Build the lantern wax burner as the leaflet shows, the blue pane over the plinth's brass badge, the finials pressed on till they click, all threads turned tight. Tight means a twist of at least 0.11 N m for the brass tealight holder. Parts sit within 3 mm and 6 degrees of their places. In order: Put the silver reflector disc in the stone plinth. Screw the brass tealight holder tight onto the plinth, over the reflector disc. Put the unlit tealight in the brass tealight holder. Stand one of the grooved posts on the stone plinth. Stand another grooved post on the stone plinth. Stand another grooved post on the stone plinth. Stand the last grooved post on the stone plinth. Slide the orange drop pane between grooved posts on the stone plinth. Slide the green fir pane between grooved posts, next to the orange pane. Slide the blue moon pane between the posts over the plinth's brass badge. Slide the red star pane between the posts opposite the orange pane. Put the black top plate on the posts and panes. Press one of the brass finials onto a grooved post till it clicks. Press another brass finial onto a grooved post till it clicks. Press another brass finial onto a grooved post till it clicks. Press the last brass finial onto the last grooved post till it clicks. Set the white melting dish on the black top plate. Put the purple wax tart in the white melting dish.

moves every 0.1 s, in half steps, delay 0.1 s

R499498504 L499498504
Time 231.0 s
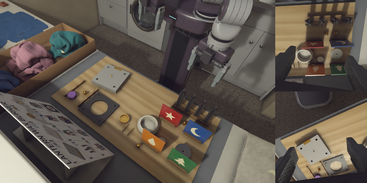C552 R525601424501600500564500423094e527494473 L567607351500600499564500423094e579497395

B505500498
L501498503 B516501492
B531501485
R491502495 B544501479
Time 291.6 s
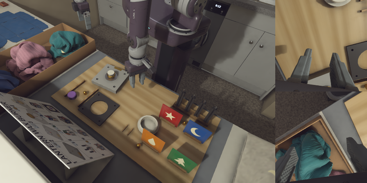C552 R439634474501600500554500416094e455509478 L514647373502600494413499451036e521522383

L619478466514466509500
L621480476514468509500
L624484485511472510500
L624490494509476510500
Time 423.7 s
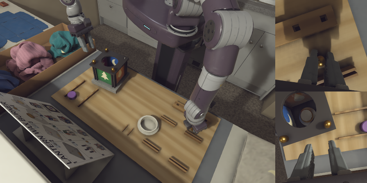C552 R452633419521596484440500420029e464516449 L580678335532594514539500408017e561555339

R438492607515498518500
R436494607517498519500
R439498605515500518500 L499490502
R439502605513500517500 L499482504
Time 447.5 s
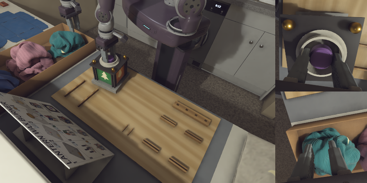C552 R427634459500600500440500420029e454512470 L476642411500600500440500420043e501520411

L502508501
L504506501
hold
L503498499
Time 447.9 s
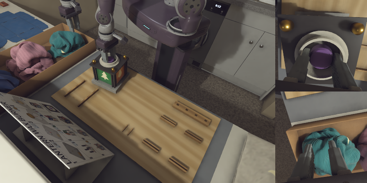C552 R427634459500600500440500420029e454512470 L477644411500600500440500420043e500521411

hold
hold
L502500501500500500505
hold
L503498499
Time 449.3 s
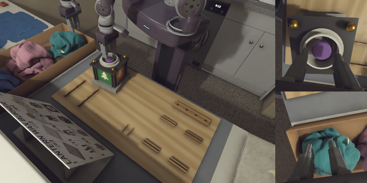C552 R427634459500600500440500420029e454512470 L477635411500600500440500420048e506513411

L569438497
L575442497
L571454498
L546474497
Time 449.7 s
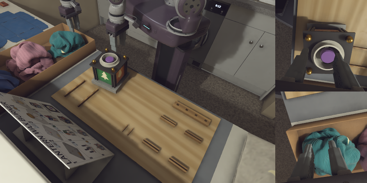C552 R427634459500600500440500420029e454512470 L491622411499600500440499420048e521502410

L522492499
hold
L502500501
hold
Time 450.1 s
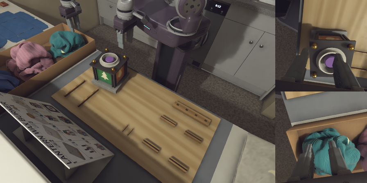C552 R427634459500600500440500420029e454512470 L497619411500600500440500420048e527499410

hold
hold
hold
hold
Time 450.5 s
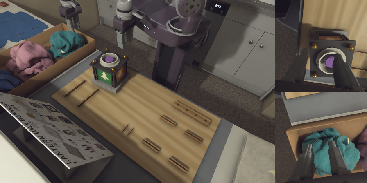C552 R427634459500600500440500420029e454512470 L497619411500600500440500420048e527499410

hold
hold
hold
hold
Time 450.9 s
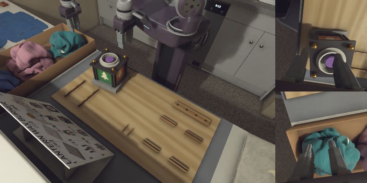C552 R427634459500600500440500420029e454512470 L497619411500600500440500420048e527499410

hold
hold
hold
hold
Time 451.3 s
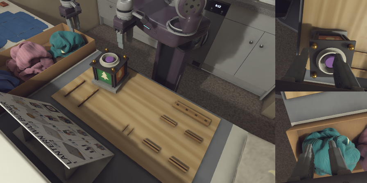C552 R427634459500600500440500420029e454512470 L497619411500600500440500420048e527499410

done
